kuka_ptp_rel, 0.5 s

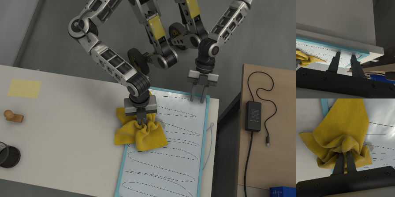R joints 33 71 -32 92 -117 80 -140, 462 -491 38, 26 -14 -95, 47 88 0, 8. L joints 82 -19 -110 55 -121 36 -129, 511 -258 21, 48 -51 -71, 72 69 0, 30. Torso joints 283. Camera 708 -628 1017, -29 20 -94, 58 82 -1

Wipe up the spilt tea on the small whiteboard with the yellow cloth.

R: PTP_REL {A1 6.00, A2 -5.78, A3 -1.55, A4 -8.71, A5 -2.95, A6 1.60, A7 -5.09}
R: GRIP(6.6)
L: PTP_REL {A1 -0.01, A2 -0.06, A3 0.01, A4 -0.13, A5 0.13, A6 0.00, A7 -0.14}
